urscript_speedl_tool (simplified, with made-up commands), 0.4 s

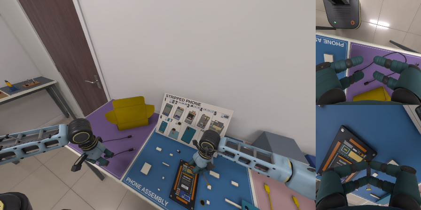R 213 589 230, 2 100 -8, 97 0 25, 2, tips 19 -9 108, 19 10 109, -19 6 108, -19 -6 108. L -269 514 237, 0 100 0, -97 0 24, 18, tips 19 17 109, 19 -17 109, -19 -17 109, -19 17 109. Base. Camera 646, 0 61 80, 100 0 0

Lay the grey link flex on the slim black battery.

right: speedl(in_tool([-0.046, -0.081, 0.044, 0.08, 0.01, 1.13]), a=5)
right: rq_move(255)
right: set_thumb([0.000, 0.000, 0.000])
right: set_index([0.000, 0.000, 0.000])
right: set_middle([0.000, 0.000, 0.000])
right: set_ring([0.000, 0.000, 0.000])
left: speedl(in_tool([0.000, 0.000, 0.000, 0.00, 0.00, 0.00]), a=5)
left: rq_move(215)
left: set_thumb([0.000, 0.000, 0.000])
left: set_index([0.000, 0.000, 0.000])
left: set_middle([0.000, 0.000, 0.000])
left: set_ring([0.000, 0.000, 0.000])
set_base([0.000, 0.000, 0.000])
